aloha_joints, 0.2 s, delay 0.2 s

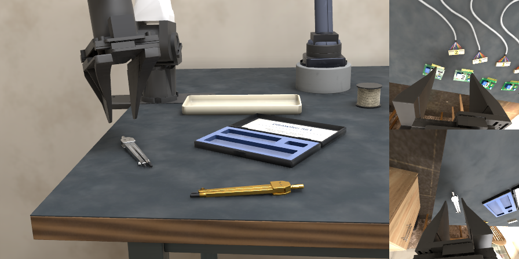R joints -7 -11 132 43 79 -31, 302 -319 42, 29 15 -95, -44 90 1, 32. L joints 1 28 72 83 92 2, 398 297 113, -5 4 -100, -2 100 4, 75. Camera 1017 -160 237, -95 -8 -29, -7 100 -4
[0.024, 0.484, 1.263, 1.446, 1.610, 0.043, 1.00, -0.119, -0.183, 2.301, 0.749, 1.383, -0.540, 0.43]

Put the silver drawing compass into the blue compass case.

[0.024, 0.484, 1.263, 1.446, 1.610, 0.043, 1.00, -0.122, -0.192, 2.337, 0.710, 1.376, -0.543, 0.43]
